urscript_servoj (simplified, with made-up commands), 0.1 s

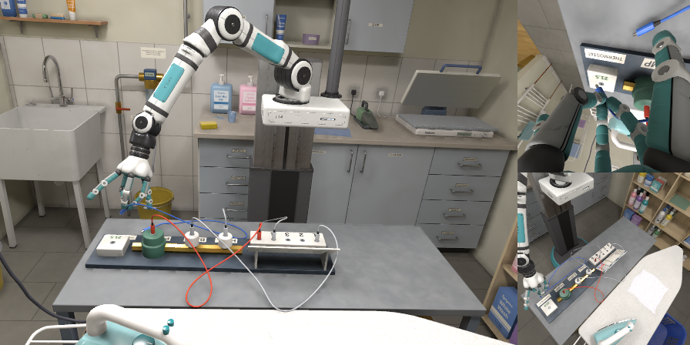R joints 55 55 88 -126 -19 35, 506 -531 132, 45 -20 -87, 71 67 21, 5, tips 0 -8 144, 98 -32 140, 8 8 146, -9 8 146, -98 -32 141. Torso joints 892. Base. Camera 1527 -186 706, -91 5 -40, 3 100 6
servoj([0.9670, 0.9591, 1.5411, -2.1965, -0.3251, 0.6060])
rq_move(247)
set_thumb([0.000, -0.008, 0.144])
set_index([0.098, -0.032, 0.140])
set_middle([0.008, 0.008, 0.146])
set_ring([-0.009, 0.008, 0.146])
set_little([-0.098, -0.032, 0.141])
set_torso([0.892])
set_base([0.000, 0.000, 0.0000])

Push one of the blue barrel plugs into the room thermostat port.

servoj([1.0030, 1.0082, 1.4519, -2.1579, -0.4521, 0.6740])
rq_move(255)
set_middle([0.005, 0.008, 0.144])
set_ring([-0.005, 0.006, 0.144])
